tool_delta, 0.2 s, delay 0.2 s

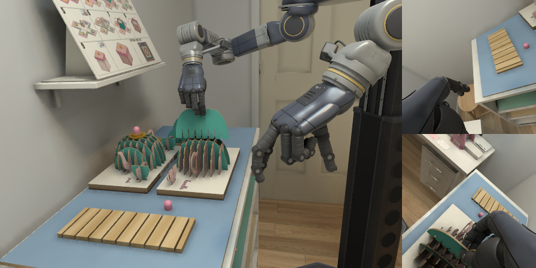R -11 225 885, 9 98 17, -11 18 -98, 0, tips 16 38 125, 21 53 123, 5 51 121, -10 41 66, -22 39 60. L 138 213 435, 0 100 1, 100 0 10, 96, tips 15 12 123, 24 -105 125, 6 -106 126, -10 -40 66, -21 -39 60. Base. Camera 436, -2 32 95, 100 6 0

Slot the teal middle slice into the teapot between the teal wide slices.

R497506531t500507498i499496498m500496498r500500500l500500500 L500500500t500500500i500499500m500500500r500500500l500500500 B500500500
